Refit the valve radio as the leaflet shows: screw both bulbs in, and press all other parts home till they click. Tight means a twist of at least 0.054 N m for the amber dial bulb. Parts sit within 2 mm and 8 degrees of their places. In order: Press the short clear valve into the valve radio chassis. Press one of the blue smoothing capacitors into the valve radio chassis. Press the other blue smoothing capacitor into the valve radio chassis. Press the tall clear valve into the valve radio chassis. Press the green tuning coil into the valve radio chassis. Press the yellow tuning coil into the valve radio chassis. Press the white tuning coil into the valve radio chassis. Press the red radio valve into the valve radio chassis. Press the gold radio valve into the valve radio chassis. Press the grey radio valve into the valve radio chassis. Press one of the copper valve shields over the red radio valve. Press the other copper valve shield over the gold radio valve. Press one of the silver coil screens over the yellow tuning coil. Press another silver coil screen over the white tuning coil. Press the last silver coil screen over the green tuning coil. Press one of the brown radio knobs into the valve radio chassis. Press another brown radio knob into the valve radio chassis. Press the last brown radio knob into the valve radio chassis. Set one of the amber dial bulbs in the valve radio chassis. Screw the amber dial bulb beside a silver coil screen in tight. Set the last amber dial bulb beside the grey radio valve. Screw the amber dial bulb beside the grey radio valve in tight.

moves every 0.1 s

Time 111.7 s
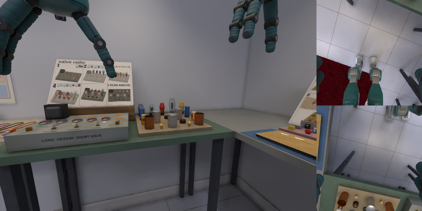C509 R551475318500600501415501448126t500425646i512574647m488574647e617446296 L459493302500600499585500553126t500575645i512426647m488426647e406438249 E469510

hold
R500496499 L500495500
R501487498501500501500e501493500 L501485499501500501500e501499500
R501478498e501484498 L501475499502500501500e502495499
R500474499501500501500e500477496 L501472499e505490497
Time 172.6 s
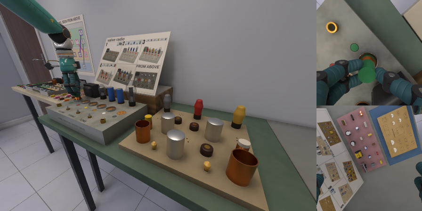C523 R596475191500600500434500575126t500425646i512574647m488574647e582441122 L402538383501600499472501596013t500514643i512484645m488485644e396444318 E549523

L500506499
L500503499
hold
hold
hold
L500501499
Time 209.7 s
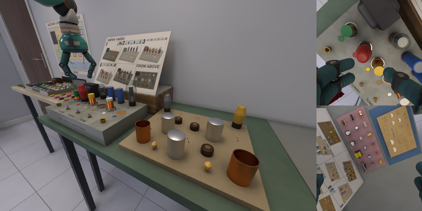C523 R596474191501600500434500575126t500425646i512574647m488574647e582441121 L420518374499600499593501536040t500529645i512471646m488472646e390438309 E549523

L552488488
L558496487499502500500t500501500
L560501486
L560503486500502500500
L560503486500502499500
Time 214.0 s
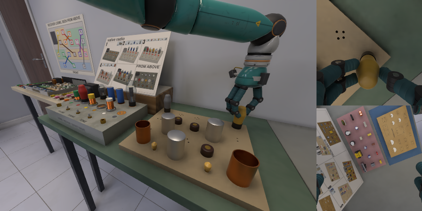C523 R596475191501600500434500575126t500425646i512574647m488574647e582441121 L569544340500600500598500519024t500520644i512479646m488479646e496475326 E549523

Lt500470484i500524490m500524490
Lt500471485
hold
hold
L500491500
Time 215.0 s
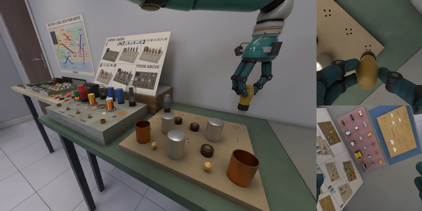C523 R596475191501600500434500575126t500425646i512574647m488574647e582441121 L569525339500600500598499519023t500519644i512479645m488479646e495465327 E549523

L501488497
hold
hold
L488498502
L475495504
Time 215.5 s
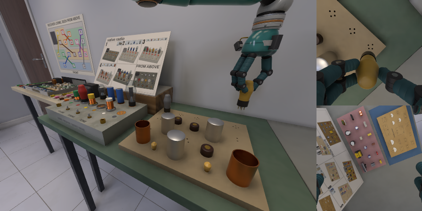C523 R596475191501600500434500575126t500425646i512574647m488574647e581441121 L566522339500600500598500519023t500519644i512479645m488479646e493463328 E549523

L459493508
L448491510
L442489511
L440489511
L440489511
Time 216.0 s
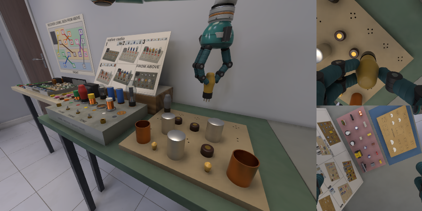C523 R596475191501600500434500575126t500425646i512574647m488574647e582441121 L536517344501600501598499519023t500519644i512479645m488479646e464459340 E549523

L440489511
L440489511
L440489511
L441489511
L441489511
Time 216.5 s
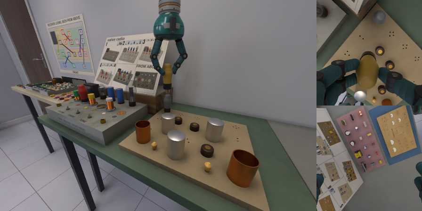C523 R596475191501600500434500575126t500425646i512574647m488574647e582441121 L507511350501600500598499519023t500519644i512479645m488479646e432453339 E549523

L441489510
L441489511
L441489511
L441489511
L442489511500500501500
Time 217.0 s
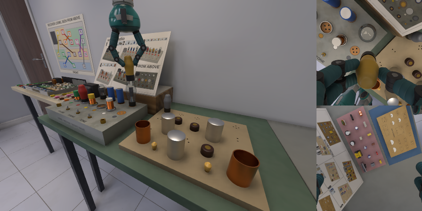C523 R596475191501600500434500575126t500425646i512574647m488574647e582441121 L470504356501600500598499519023t500519644i512479645m488479646e405445325 E549523

L441491511
L443497510e471490469
L447504510e476494473
L458517508
L469530506
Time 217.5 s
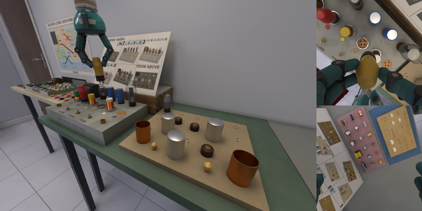C523 R596475191501600500434500575126t500425646i512574647m488574647e582441121 L444506361501600500598499519023t500519644i512479645m488479646e390439309 E549523

L483542504
L494545502
L499536501
L500524500
L500512499
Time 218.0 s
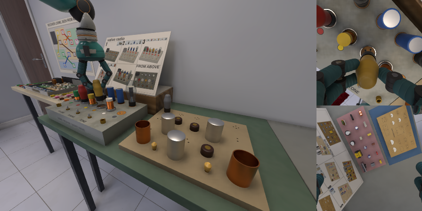C523 R596475191501600500434500575126t500425646i512574647m488574647e582441121 L440527361500600500598500519023t500519644i512479645m488479646e391440311 E549523

hold
hold
hold
L500502501
L500505502
L499507502
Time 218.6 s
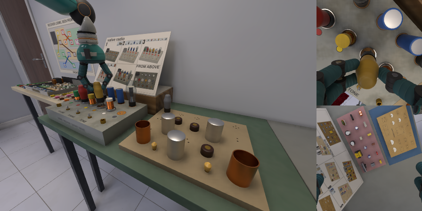C523 R596475191501600500434500575126t500425646i512574647m488574647e582441121 L439528362500600500598500519023t500519644i512479645m488479646e392440312 E549523

L499508501
L500509500
L500509500
L500508500
L500508500
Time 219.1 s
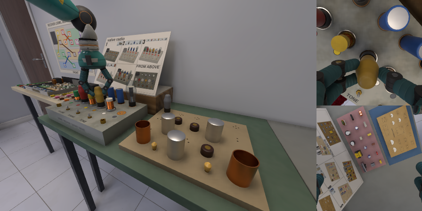C523 R596475191501600500434500575126t500425646i512574647m488574647e582441121 L439533362500600500598500519023t500519644i512479645m488479646e393441313 E549523

L500508500
L500509500t500472486i500525490m500525489
L500512500
L500515500t500471485i500524491m500524491
L499515501
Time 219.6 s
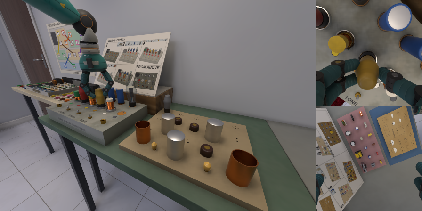C523 R596475191500600500434500575126t500425646i512574647m488574647e581441122 L439535363500600501598500519023t500519643i512479645m488479645e393442315 E549523

L499516501
L499514501
L499512500
L499508500
L499504500
L499504500
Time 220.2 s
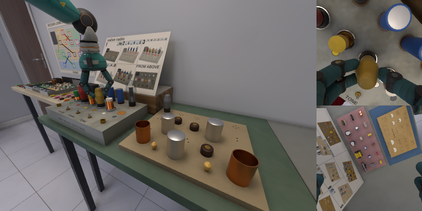C523 R596475191501600500434500575126t500425646i512574647m488574647e582441121 L439534362500600500598500519023t500519643i512479645m488479645e393441314 E549523

hold
hold
hold
L499501501
L499498501
hold
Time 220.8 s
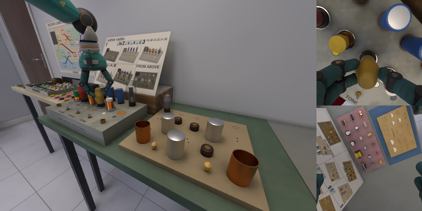C523 R596475191501600500434500575126t500425646i512574647m488574647e582441121 L439534362500600500598500519023t500519644i512479645m488479646e393441314 E549523

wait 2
Lt500477490i500518494m500518494
L499500500t500492497i500506498m500506498
Lt500501500i500499500m500499500
L499499500t500502500i500498500m500498500
Lt500502500i500497500m500497500
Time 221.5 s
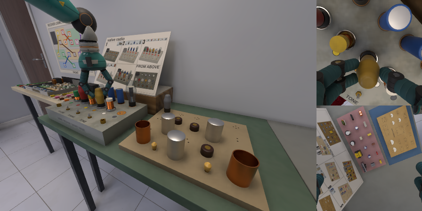C523 R596475191501600500434500575126t500425646i512574647m488574647e581441121 L439534362500600500598500519027t500522644i512478646m488478646e393441314 E549523

L499497500t500503500i500496500m500496500
L500490500
L501480500t500503500i500497500m500496500e495500494
L501465500500502500500t500504500i500497500m500497500e492499490
L500452500500504500500t500504501m500497501
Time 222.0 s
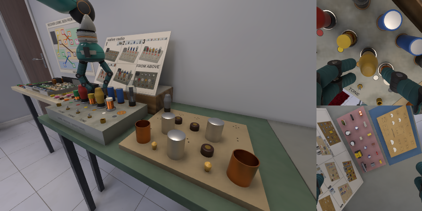C523 R596474191501600500434500575126t500425646i512574647m488574647e582441121 L439524362500600500598500518036t500526644i512473646m488473646e391440311 E549523

L499444500500511500500i500498501
L500441500499520501500t500502501i500498501
L505443500500529501500m500499500
L511449501500534500500t500501500
L523460503499536500500
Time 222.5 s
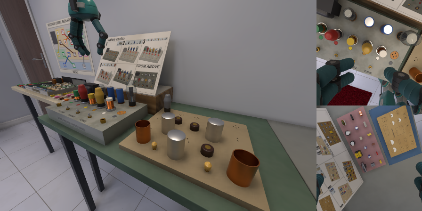C523 R596474191501600500434500575126t500425646i512574647m488574647e582441121 L441493362500600501597500476042t500530645i512471647m488471647e389438308 E549523

L536473506499536501500
L549486508500538501500
L559496508500542500500
L561502508500543500500
L560505508501543500500e546511532
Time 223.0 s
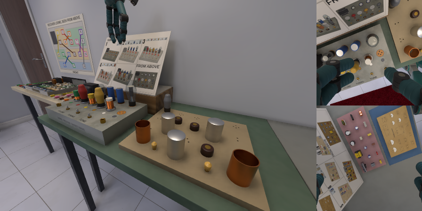C523 R596474191501600500434500575126t500425646i512574647m488574647e582441121 L468486366500600499554499416042t500530645i512471647m488471647e407444326 E549523

L561507508501544500500e550509528
L561508508501543500500e553508524
L556514508501542500500
L552521507501542500500
L541532506500539500500
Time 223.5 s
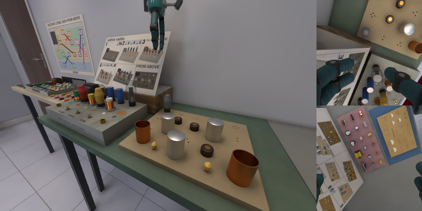C523 R596475191501600500434500575126t500425646i512574647m488574647e582441121 L500493371500600500475500403042t500530645i512471647m488471647e434450339 E549523

L530541504500537500500
L516550503501535500500
L506556502501533499500
L501556500500525499500
L499551500500516500500
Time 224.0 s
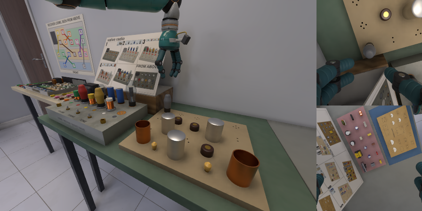C523 R596474191501600500434500575126t500425646i512574647m488574647e582441121 L509520372500600500424500435042t500530645i512471647m488471647e440462341 E549523

L500538500501508500500
L500525500
L500512500
L499504500
hold
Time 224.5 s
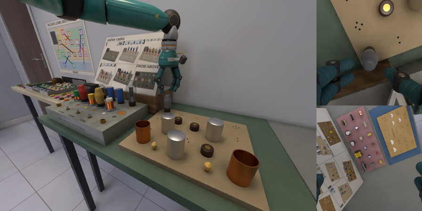C523 R596474191501600500434500575126t500425646i512574647m488574647e582441121 L508533372500600500419500441042t500530645i512471647m488471647e440466342 E549523

hold
L500504500e500498500
L499508499
L499512499
L499516500i500501500
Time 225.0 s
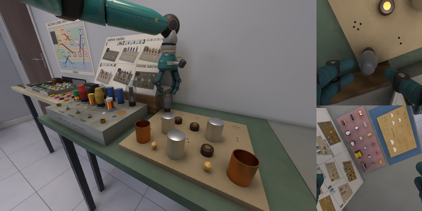C523 R596474191501600500434500575126t500425646i512574647m488574647e582441121 L508537372500600500419500441042t500530645i512471647m488471647e440467342 E549523

L500518500t500495499i500505499m500504499
L500517500t500497500i500504500m500504500
L501513500t500494499i500505499m500505499
L500509500t500484496i500512497m500513497
L500506500t500497500i500503500m500502500
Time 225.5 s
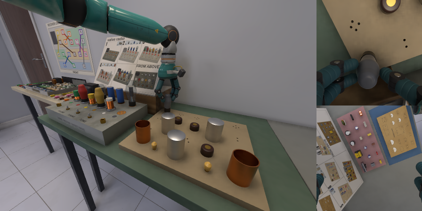C523 R596474191501600500434500575126t500425646i512574647m488574647e582441121 L508544372500600500419500441026t500521644i512478645m488478645e441470342 E549523

L500502500t500503501i500498501m500499501
Lt500506502m500496501
Lt500497500i500502500m500502500
Lt500482494i500514496m500513496
Lt500470487i500523492m500523492
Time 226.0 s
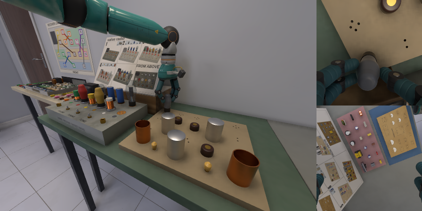C523 R596474191501600500434500575126t500425646i512574647m488574647e582441121 L508544372500600500419500441026t500521645i512478646m488478646e441470342 E549523

Lt500497499i500503499m500502499
Lt500486495i500513496m500511497
Lt500475488i500522491m500521492
Lt500470484i500526489m500525490
Lt500469484
Lt500470485
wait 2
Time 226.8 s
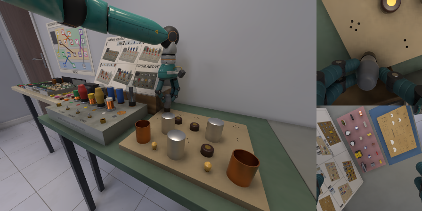C523 R596474191501600500434500575126t500425646i512574647m488574647e582441121 L508544372500600501419500441024t500520644i512479646m488479646e441470342 E549523

L500489500
L500477500
L500464499
L499456500
L498461502
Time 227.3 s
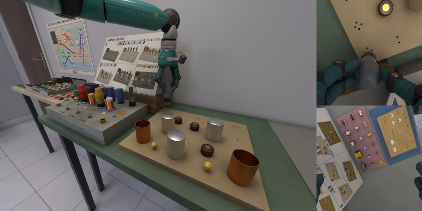C523 R596474191501600500434500575126t500425646i512574647m488574647e582441121 L508530372500600501419500441024t500520644i512479646m488479646e439464342 E549523

L497474503499500500500
L497488503
L499496502
hold
L501500500
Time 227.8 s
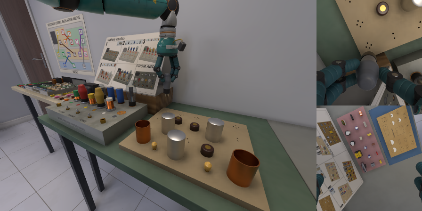C523 R596474191501600500434500575126t500425646i512574647m488574647e582441121 L507522373500600500419500441024t500520644i512479646m488479646e439462341 E549523

L501499500
L500490500500499500500
L499478499500496500500
L497466498500486500500
L494459496500476500500
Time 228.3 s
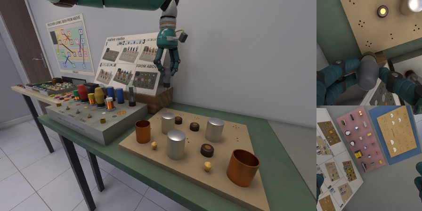C523 R596474191501600500434500575126t500425646i512574647m488574647e582441121 L507516373500600500423500437024t500520644i512479646m488479646e439459341 E549523

L485465492500471500500
L475480486500470500500e474484493
L465497481501466500500
L460510477500461500500
L458519476500459500500
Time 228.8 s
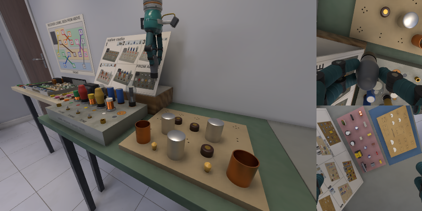C523 R596475191501600500434500575126t500425646i512574647m488574647e582441121 L492506364499600501479501402024t500520644i512479646m488479646e423452336 E549523

L458522476500458500500
L459524477500458500500
L460525477500460500500
L463526479499468500500
L469526482499478500500
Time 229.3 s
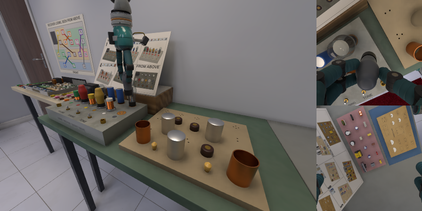C523 R596475191501600500434500575126t500425646i512574647m488574647e582441121 L470519351498600502550502413024t500520644i512479646m488479646e402445324 E549523

L480523489500489500500
L492518496500497500500
L498510499
L500503500
hold
hold
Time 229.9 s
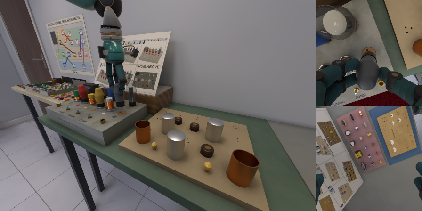C523 R596475191501600500434500575126t500425646i512574647m488574647e582441121 L464527348498600501559502419024t500520644i512479646m488479646e400444321 E549523

L500502500
L500505501
L500507501
L500508501
L500509500
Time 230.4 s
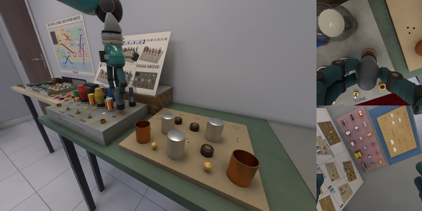C523 R596475191501600500434500575126t500425646i512574647m488574647e582441121 L464531348498600501558502419024t500520644i512479646m488479646e400445322 E549523

L500509500
L500508500
L500507500
L500508500
L500509500
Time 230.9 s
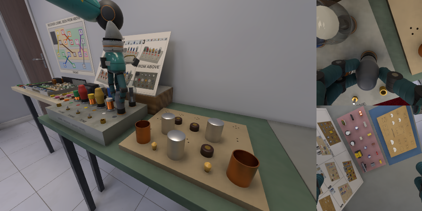C523 R596475191501600500434500575126t500425646i512574647m488574647e582441121 L464534348498600501558502419024t500520644i512479646m488479646e401446323 E549523

L500511500
L500514500
L499515500
L499515500499500500500
L499513500
L499511501
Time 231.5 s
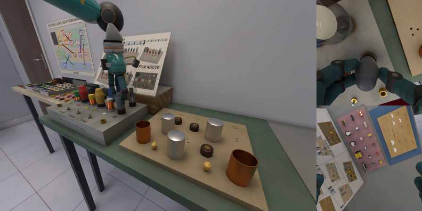C523 R596475191500600500434500575126t500425646i512574647m488574647e582441122 L464535349498600502559503419024t500519643i512479646m488478645e401446324 E549523

L499507501
L499503500
hold
hold
L500503501
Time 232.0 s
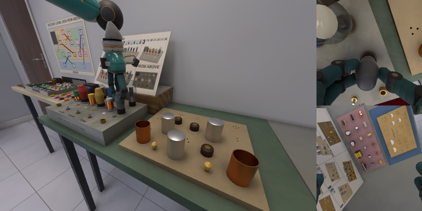C523 R596475191501600500434500575126t500425646i512574647m488574647e582441121 L464535348498600501559502419024t500519644i512479646m488479645e401446323 E549523

hold
hold
L500501501
L500498501
hold
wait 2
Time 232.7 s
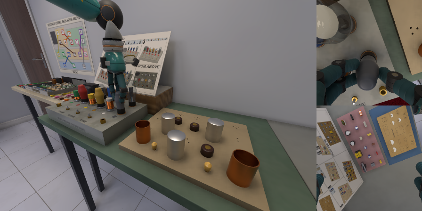C523 R596474191501600500434500575126t500425646i512574647m488574647e582441121 L464534348498600501559502419024t500520644i512479646m488479645e401446323 E549523

hold
Lt500477490i500519494m500518494
Lt500492497i500507498m500506498
L500499501t500501500i500499500m500499500
Lt500502500i500498500m500498500
L500499501t500502500i500497500m500497500
L500497500t500503500i500496500m500496500
L500490499
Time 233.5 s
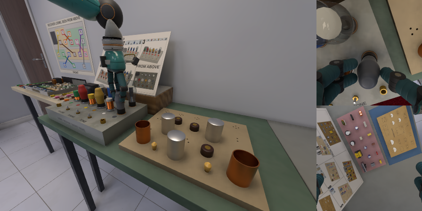C523 R596475191501600500434500575126t500425646i512574647m488574647e582441121 L464533349498600501559502419032t500525645i512475646m488475646e401445323 E549523

L500482498t500503500i500497500
L502474497500499500500t500509500i500491500m500492500
L506471493500497500500t500509500m500492500
L516482482499490500500t500508501m500493501
L526497470499482499500m500496501
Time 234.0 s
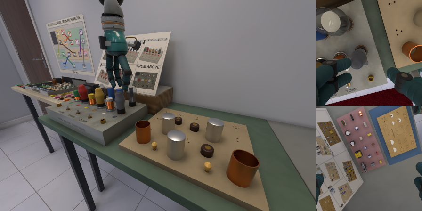C523 R596475191501600500434500575126t500425646i512574647m488574647e582441121 L468522345498600501564502423049t500534645i512467646m488467646e400443321 E549523

L534512462499475499500
L536520459500471499500t500501500m500499500
L533528462499472499500e531520524
L527531470499476499500i500499500
L517528481500485499500
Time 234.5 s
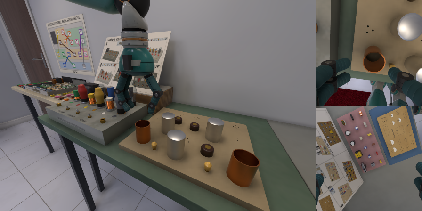C523 R596474191501600500434500575126t500425646i512574647m488574647e582441121 L486534324499600500593501464053t500536645i512466646m488465647e414453333 E549523

L506522492500494499500
L501512498
hold
hold
hold
L501504500
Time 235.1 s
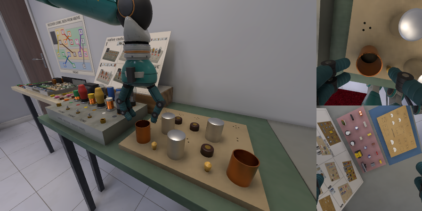C523 R596474191501600500434500575126t500425646i512574647m488574647e582441121 L487539323500600500594500467053t500536645i512465646m488465647e417456335 E549523

L502509501t500498500i500502500m500502500
L502513501t500495499i500504500m500504499
L501515500t500497500i500503500m500503500
L501514500t500494499i500504499m500505499
L500510500t500485497i500511498m500512498
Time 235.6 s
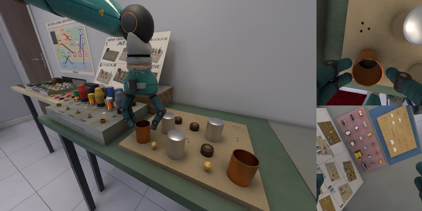C523 R596474191501600500434500575126t500425646i512574647m488574647e582441121 L488545323500600500594500467047t500532645i512468646m488468646e419460336 E549523

L500504500500499500500t500497500i500503500m500503500
L500501500t500503501i500499501m500498501
Lt500506501
Lt500496500i500502500m500503500
Lt500481495i500514497m500514497
